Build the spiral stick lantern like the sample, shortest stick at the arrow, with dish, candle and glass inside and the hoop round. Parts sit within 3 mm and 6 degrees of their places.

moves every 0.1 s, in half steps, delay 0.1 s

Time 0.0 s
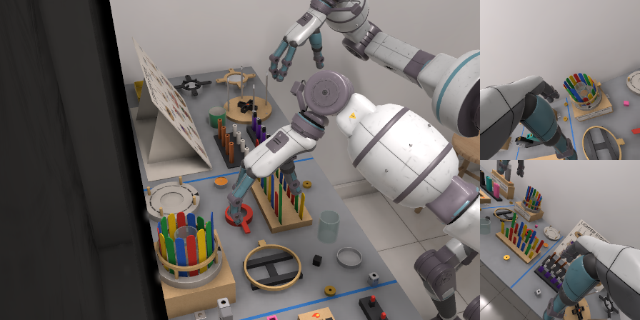C538 R543684588500600500412500452119t521486652i530630654m506630655e610701677 L513681444500600500588500547119t522514652i530370654m506370654e625671396

hold
R504506484500498500500t500503501i500497501m500496500
R507514460500496500500t500507501i500493501m500493500
R512524432500492500500t500510501i500490501m500490500
R515532412500490500500t500511500i500490500m500489500
R520536400500488500500t500510500i500490500m500489500
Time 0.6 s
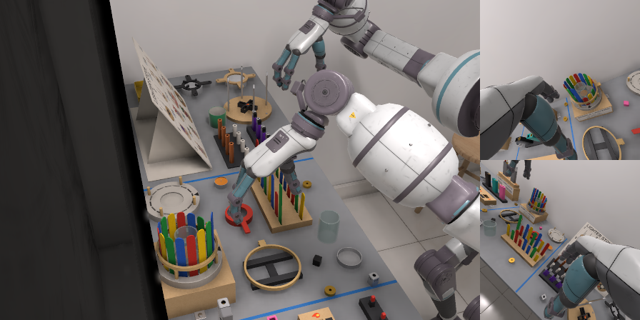C538 R545688576500600500414500448102t522497653i530619655m506620654e606697676 L513681444500600500588500547119t522514652i530370654m506370654e624671396

R521536397500486500500t500510500i500490500m500489500
R520538394498486499500t500506500i500490500m500489500
R520538394498488499500t500506500i500497500m500495500
R521538392497488501500t500505500i500496500m500496500
R521538392497486501500t500503500i500499500m500499500
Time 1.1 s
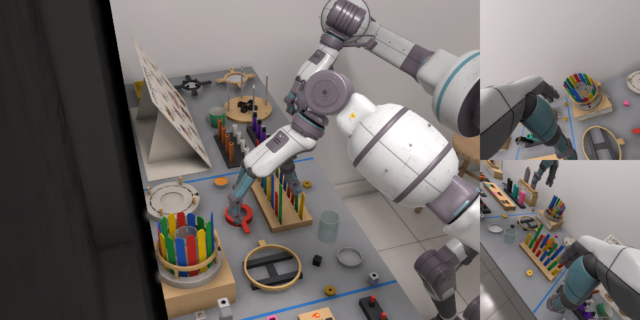C538 R550697549500600501421501439079t521508653i530608655m506607654e596684670 L513681444500600500588500547119t522514652i530370654m506370654e624671396

R521538392497486501500t500511500i500492500m500495500
R520538394498486499500t500502500i500499500m500499500e441440447
R520536394498488499500t500506500i500497500m500498500e437440437
R521538392498488499500t500496500i500503500m500501500e433444429
R521536392497488501500m500501500e437440424
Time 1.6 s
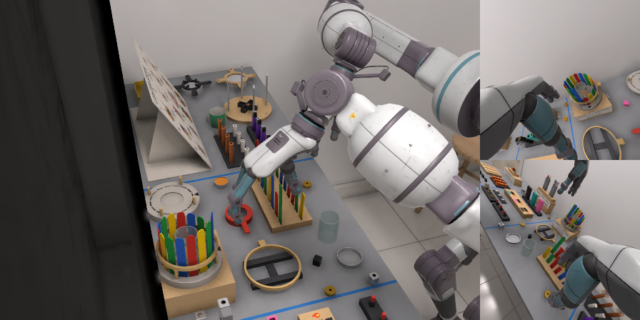C538 R556707522500600501428501430069t522514653i530603655m506604655e580667655 L513681444500600500588500547119t522514652i530370654m506370654e624670396

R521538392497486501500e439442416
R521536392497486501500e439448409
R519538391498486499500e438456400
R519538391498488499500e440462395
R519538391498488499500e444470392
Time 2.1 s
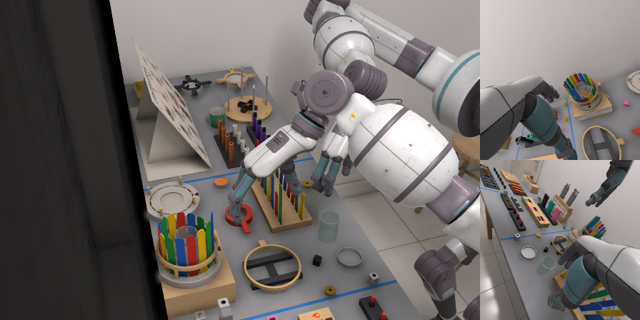C538 R561717495500600501437501422074t521511653i530605655m506605654e564654630 L513681444500600500588500547119t522514652i530370654m506370654e624671396

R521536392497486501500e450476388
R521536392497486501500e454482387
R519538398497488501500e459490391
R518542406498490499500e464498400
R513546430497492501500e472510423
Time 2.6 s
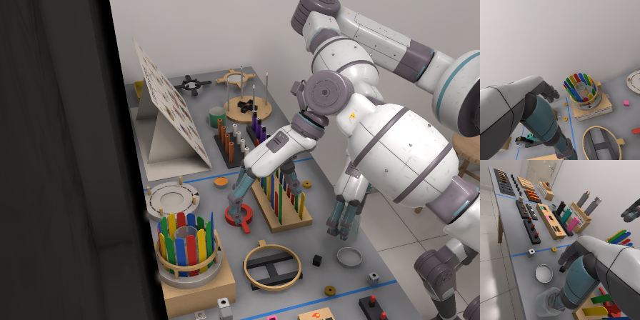C538 R566727469500600501446501416075t521510653i530605655m506605654e553649602 L513681444500600500588500547119t522514652i530370654m506370654e625670396

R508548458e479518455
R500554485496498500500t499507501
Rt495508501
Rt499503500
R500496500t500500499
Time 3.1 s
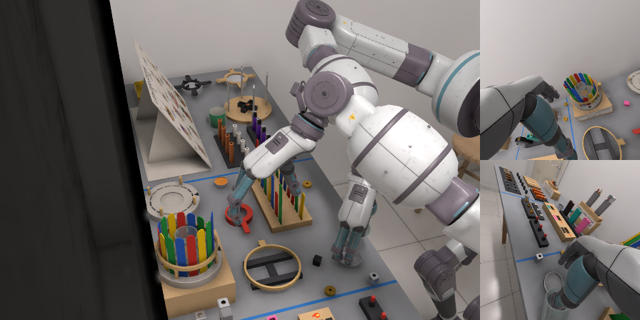C538 R566735464501600501448501415073t521512654i530605655m506605654e550652595 L512681444500600500588500547119t522514652i530370654m506370654e624671396

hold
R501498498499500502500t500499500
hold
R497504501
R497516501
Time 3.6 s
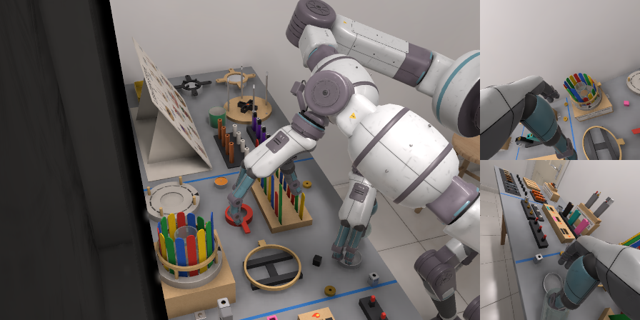C538 R567734463500600500448500415074t521511653i530605655m506605654e550652595 L513681444500600500588500547119t522514652i530370654m506370654e625671396

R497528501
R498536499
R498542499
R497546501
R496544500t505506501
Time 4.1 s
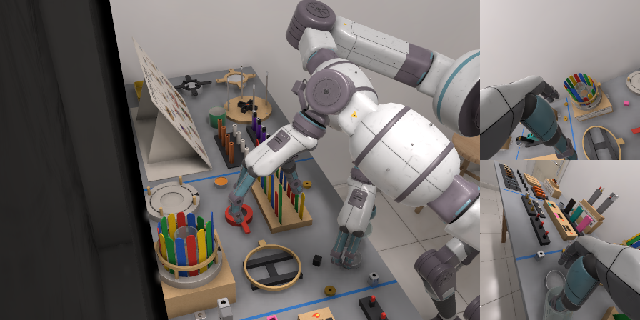C538 R567739464501600503448503415082t515503652i530605655m506605654e549653593 L514680444500600500588500547119t522514652i530370654m506370654e625671396

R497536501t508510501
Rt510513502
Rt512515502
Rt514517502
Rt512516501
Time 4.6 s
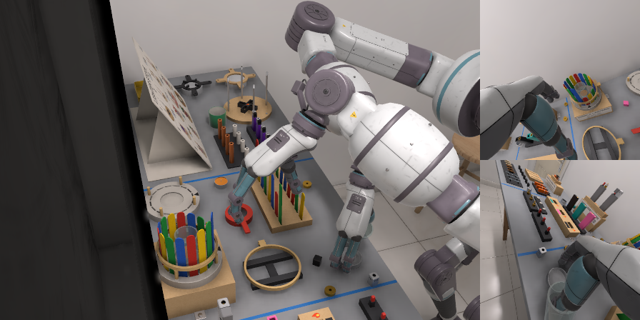C538 R567743464501600503448503415073t523512654i530605655m506605654e549655592 L513681444500600500588500547119t522514652i530370654m506370654e625671396

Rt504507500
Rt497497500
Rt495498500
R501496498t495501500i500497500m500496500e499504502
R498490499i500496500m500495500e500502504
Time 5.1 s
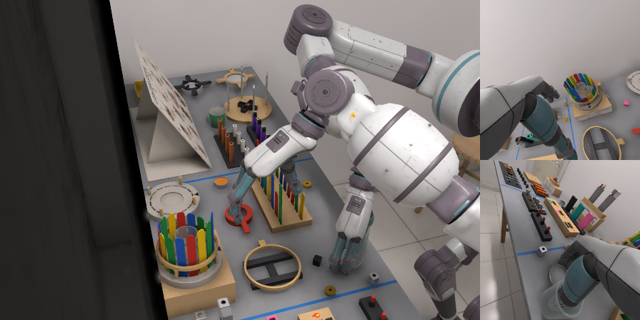C538 R566743464500600500448500415068t523516654i530605655m506604655e548657594 L513681444500600500588500547119t522514652i530370654m506370654e625671396

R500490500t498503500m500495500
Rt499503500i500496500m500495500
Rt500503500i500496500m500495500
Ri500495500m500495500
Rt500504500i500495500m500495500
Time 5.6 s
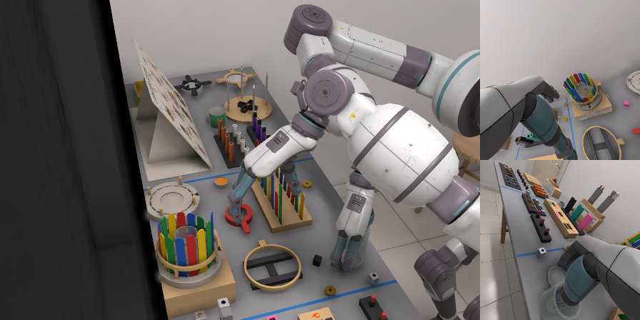C538 R566742464500600500448500415058t521520654i530599655m506597655e549657594 L513681444500600500588500547119t522514652i530370654m506370654e625671396

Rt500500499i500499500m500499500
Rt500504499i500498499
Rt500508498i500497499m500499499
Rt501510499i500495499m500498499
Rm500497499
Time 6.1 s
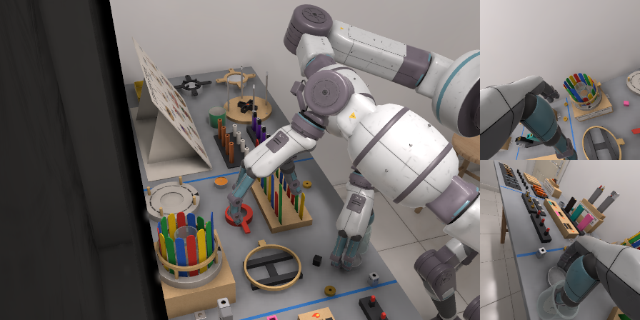C538 R566742464500600500448500415054t521522653i530597654m506596654e549657594 L513681444500600500588500547119t522514652i530370654m506370654e625671396

Rt501508499i500494499m500496499
Rt500508499i500494500m500496500
R498492499t500504500i500496500m500497500
R500478500t500505499
R500456500t500507500i500497500m500496500
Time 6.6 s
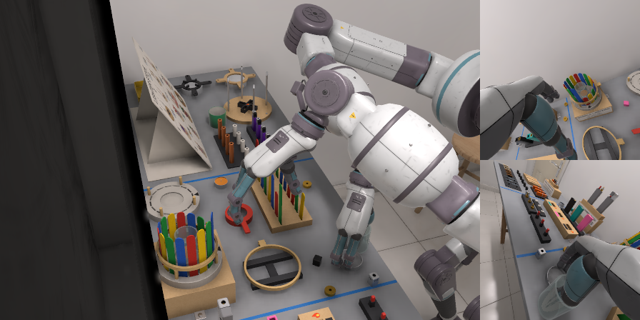C538 R566740464500600500448500415048t522525653i530593654m506594654e549656594 L513681444500600500588500547119t522514652i530370654m506370654e625671396

R500432500t500507499i500496499m500496499
R500410500t500507499i500495499m500496499e519458512
R502392501t500506499i500495500m500496500e522452520
R491388505m500497500e525454523
R477390510502502501500t500503500i500497500m500497500e525458529
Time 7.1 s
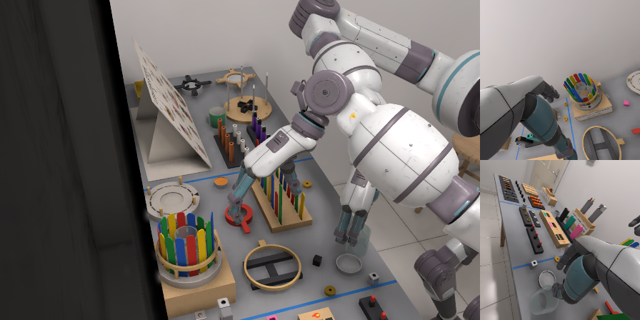C538 R566717464500600500447499415032t522534652i530586654m506587654e554645599 L513681444500600500588500547119t522514652i530370654m506370654e625671396

R453408520502506501500t500495502i500502501m500500501e520476536
R427434534500510500500t500498502i500499501m500497501
R404464542501514498500t500501501i500497501m500496501
R394486546501514498500t500505500i500495500m500495500
R391496547500514500500t500505500i500494500m500495500e505528543
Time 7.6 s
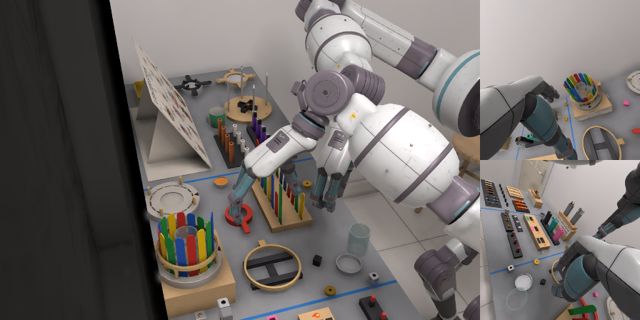C538 R547702472500600500440500420028t522535653i530583655m506583655e558643609 L513681444500600500588500547119t522514652i530370654m506370654e625671396

R393500548499514502500t500505500i500494500m500495500e504530540
R396500547499514502500t500504500i500494500m500495500e505524536
R394498546499514502500t499504500i500494500m500495500e504520527
R394500546502514501500t499504500i500494500m500495500e503516520
R393500548502516501500t500505500i500494500m500495500e500516515
